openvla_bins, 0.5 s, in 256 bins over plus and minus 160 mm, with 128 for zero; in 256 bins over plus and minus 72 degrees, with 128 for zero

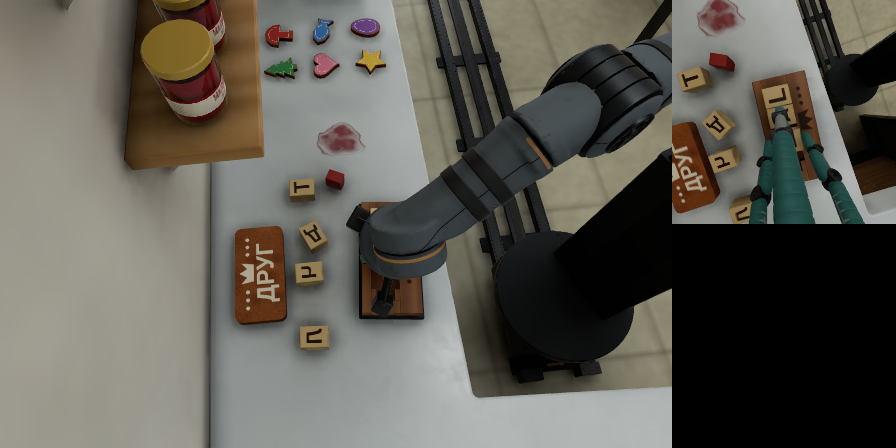R 86 35 822, 2 7 100, 87 -50 1, 56. Base. Camera 839, -2 -41 -91

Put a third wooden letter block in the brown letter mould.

127 128 132 128 128 128 87 128 128 128
